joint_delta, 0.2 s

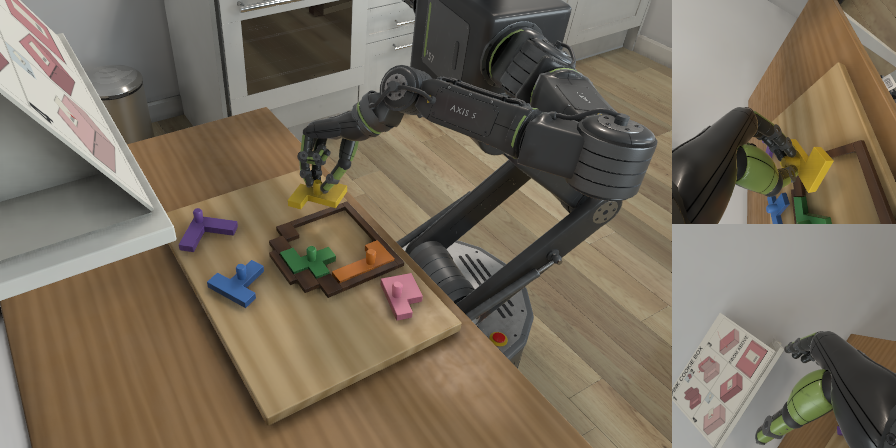R joints 129 25 -95 126 -148 80 14, 460 48 411, 60 80 6, 80 -59 -4, 96, tips 15 -12 123, 21 106 124, 4 106 125, -13 107 122, -28 104 102. L joints 119 71 -113 135 70 -50 5, 426 210 106, 41 21 -89, -50 86 -3, 9, tips 15 -31 124, 23 -54 125, 7 -57 126, -10 -37 63, -21 -39 55. Torso joints 286. Camera 679 983 719, -26 -71 -66, -94 34 1

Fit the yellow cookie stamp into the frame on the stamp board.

L505582499462699542181491t500494499i499503499m500504499r500500500l500500500
